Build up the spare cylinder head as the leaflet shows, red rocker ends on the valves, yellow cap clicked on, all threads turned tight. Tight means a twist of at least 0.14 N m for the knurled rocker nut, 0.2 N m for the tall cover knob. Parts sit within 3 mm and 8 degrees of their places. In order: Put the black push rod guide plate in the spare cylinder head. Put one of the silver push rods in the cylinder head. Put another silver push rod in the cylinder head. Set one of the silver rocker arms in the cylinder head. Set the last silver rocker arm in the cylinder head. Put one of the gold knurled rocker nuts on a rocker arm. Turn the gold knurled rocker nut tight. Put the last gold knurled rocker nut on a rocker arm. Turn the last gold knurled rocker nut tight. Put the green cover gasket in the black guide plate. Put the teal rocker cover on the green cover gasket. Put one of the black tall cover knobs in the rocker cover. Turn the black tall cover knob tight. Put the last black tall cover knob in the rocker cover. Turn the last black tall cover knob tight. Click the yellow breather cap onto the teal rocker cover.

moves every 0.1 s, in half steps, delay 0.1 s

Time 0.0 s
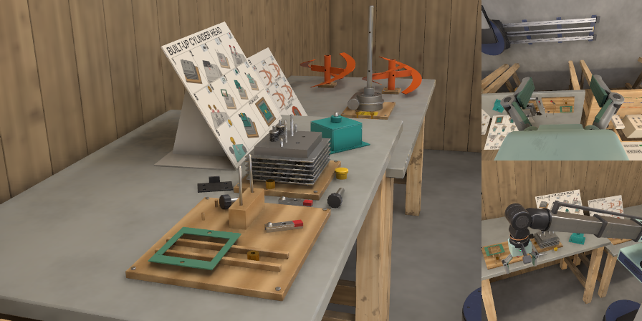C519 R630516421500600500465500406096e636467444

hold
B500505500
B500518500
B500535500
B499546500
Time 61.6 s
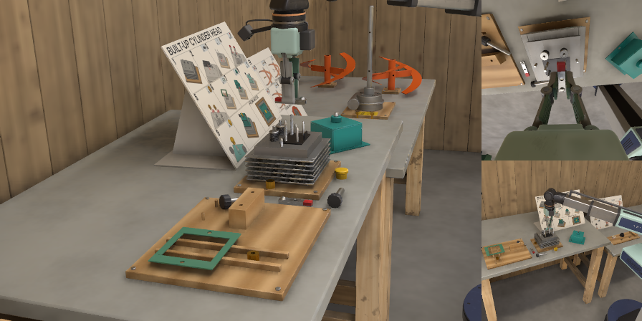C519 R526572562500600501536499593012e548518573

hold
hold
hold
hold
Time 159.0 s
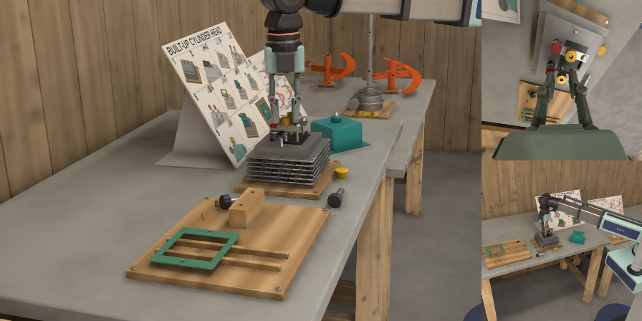C519 R522579553500600500598500521025e545524562

R500500500500396500500
R500500500500434500500
R500500500500464500500
hold
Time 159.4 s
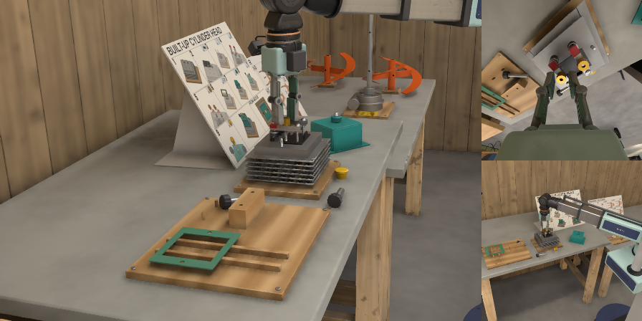C519 R522579553500600500579500562025e545524562

R500500500500494500475
hold
R500500500500500500500
hold
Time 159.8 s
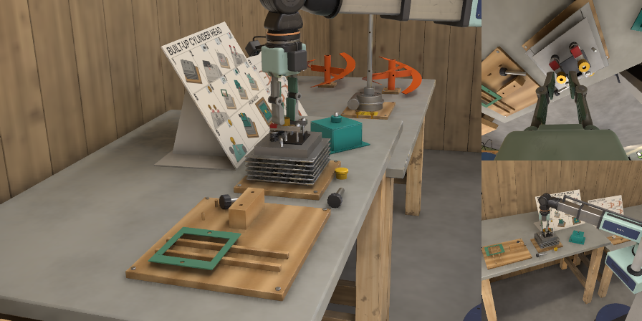C519 R522579553500600500577500564025e545524562

hold
hold
R502500500
hold
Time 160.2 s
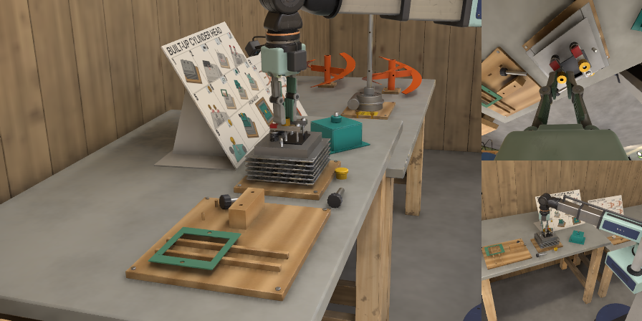C519 R522579552500600500577500564016e545524562

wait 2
R502500500500516500500
R502500500500538500500
R502500500500572500500
R502500500500602500500
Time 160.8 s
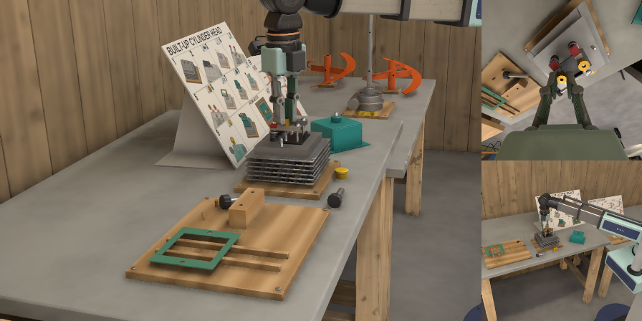C519 R522579552500600500586500550016e545524562

R502500500500624500500
R502500500500634500500
R502500500500638500500
R500500500500640500500
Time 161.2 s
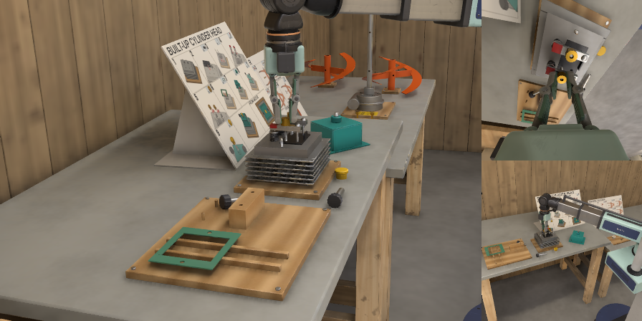C519 R522579552500600500599500485016e545525562

R500500500500640500500
R500500500500642500500
R500500500500642500500
R500500500500640500500
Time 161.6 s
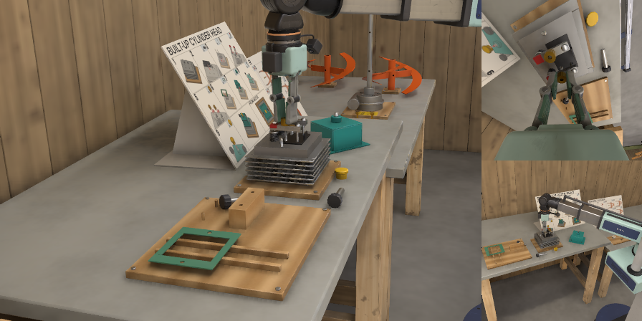C519 R522579552500600500561500421016e545525562

R500500500502640500500
R500500500500640500500
R500500500500640500500
R500500500500640500500
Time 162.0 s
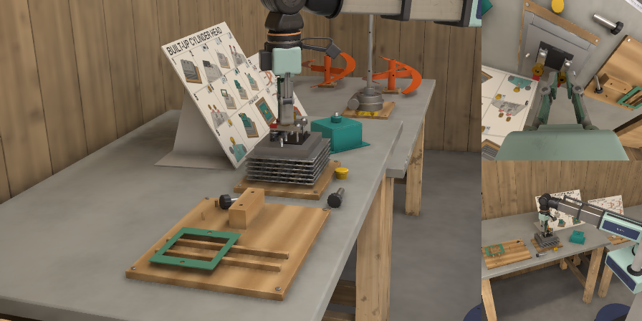C519 R523579552500600500491500400016e546525562

R500500502500640500500
R500500502500642500500
R500498502500642500500
R500498502500642500500
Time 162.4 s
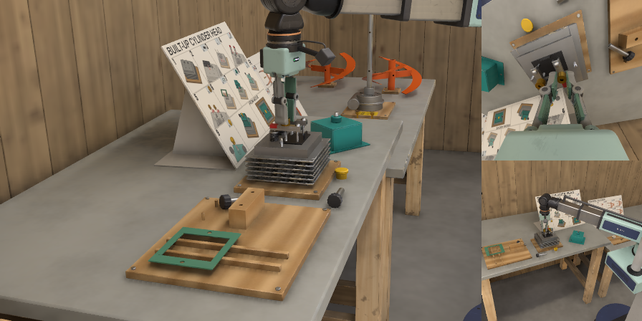C519 R522579552500600500425500434016e546525562

R500498502500640498500
R500498502500638498500
R500498502500620500500
R500498502502598500500
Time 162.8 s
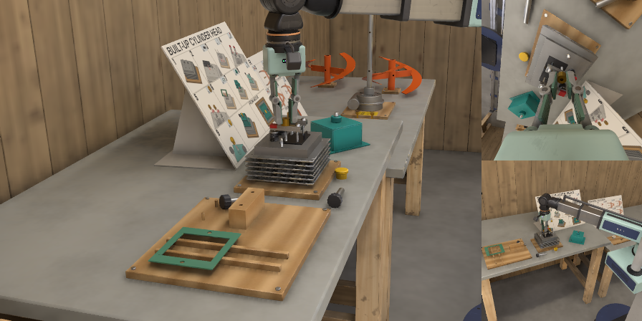C519 R522579552500600500400500492017e545525562

R500498500502564500500
R500500500
hold
hold
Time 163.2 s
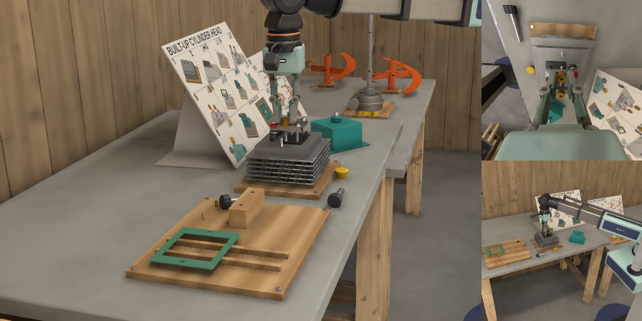C519 R522579552500600500404500527017e545525562

hold
hold
R500500500500500500510
R500500500500500500509
hold
